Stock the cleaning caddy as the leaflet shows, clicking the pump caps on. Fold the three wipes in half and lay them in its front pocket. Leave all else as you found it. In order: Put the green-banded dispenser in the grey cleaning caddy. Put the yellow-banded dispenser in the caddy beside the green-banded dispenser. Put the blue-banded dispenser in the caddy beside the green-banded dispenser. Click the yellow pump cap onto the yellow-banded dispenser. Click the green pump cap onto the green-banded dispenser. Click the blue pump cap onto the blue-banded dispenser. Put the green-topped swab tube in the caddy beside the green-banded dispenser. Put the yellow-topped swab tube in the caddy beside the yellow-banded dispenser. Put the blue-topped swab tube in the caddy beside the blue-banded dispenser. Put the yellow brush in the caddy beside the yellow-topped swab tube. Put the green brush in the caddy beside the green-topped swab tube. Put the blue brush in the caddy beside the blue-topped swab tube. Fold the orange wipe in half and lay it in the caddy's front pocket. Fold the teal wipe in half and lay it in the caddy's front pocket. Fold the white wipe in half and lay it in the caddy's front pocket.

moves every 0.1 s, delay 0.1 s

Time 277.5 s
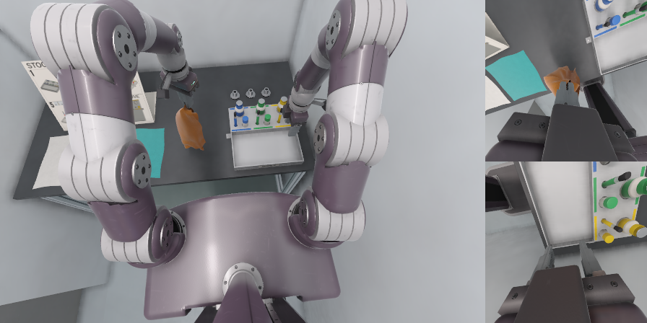C566 R545672360500600500490500600050e544554326 L453645366500600499588500452002e451548309 E494566

L500499496500518500500
L500499496500518500500
L500499497500517500500
L500499498500517500500
L499499498500517500500
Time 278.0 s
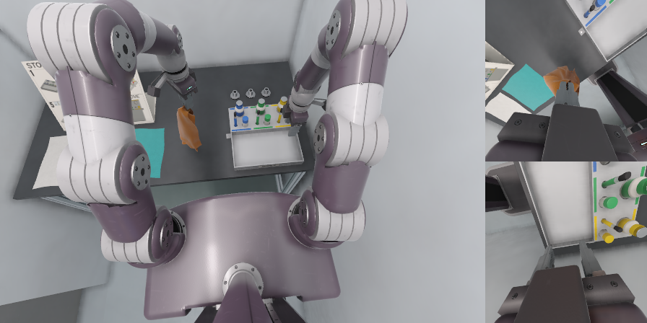C566 R545672360500600500490500600050e544554326 L453645365500600499567500426002e451547309 E494566

L499499498500517500500
L500499498500517500500
L500499498500517500500
L500499498500518500500
L500499498501518499500
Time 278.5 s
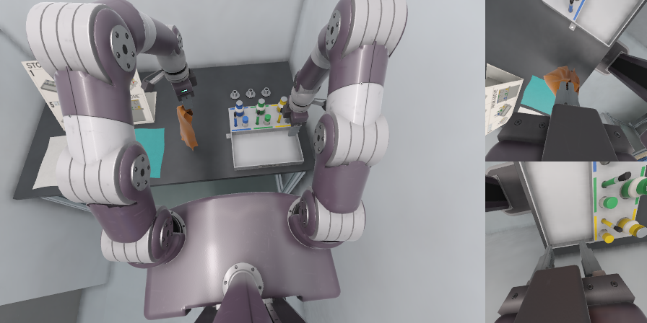C566 R545672360500600500490500600050e544554326 L453645365499600499539499408002e451547308 E494566

L500499498501517499500
L500499497500517500500
L500500498500517500500
L500500498500517500500
L499499498500517500500
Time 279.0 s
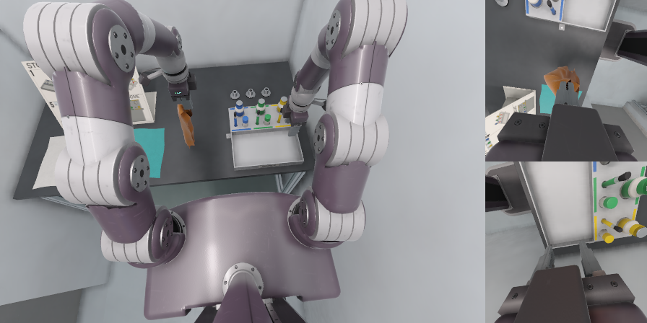C566 R545672360500600500490500600050e544554326 L453645364500600500506500400002e451547308 E494566

L500499498500517500500
L500499498500517500500
L500499498500518500500
L500499498500518500500
L500499498501517500500
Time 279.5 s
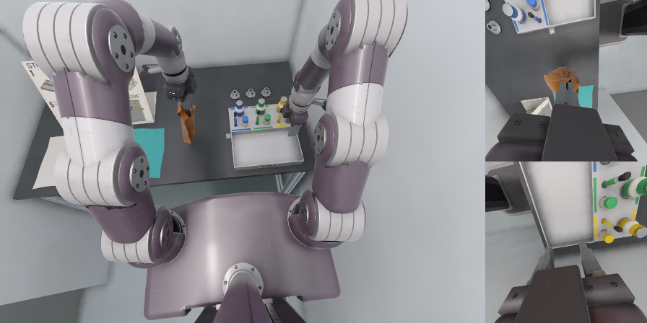C566 R545672360500600500490500600050e544554326 L453645364500600499472499404002e451546307 E494566

L500499498501517500500
L499499498500517500500
L499499498500515500500
L500499498500513500500
L500499498500508500500
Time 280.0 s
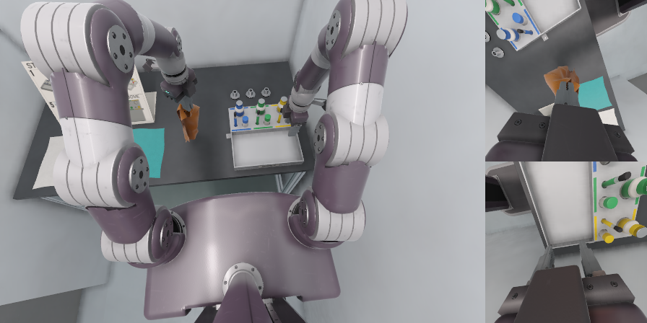C566 R545672360500600500490500600050e544554326 L453645363500600500444500417002e451546307 E494566

hold
hold
hold
L500499499500503500500
L500499499500505500500
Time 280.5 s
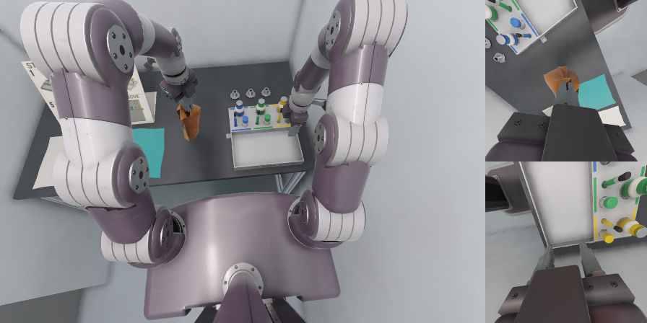C566 R545672360500600500490500600050e544554326 L453645363500600500440500420002e451546307 E494566

L500499499500504500500
hold
hold
hold
hold
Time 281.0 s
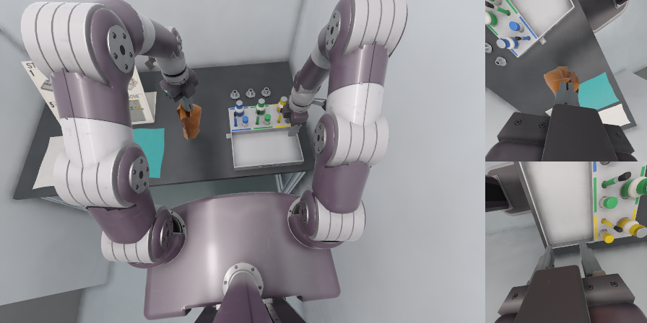C566 R545672360500600500490500600050e544554326 L453645363500600500436499423002e451546307 E494566

hold
hold
hold
hold
hold
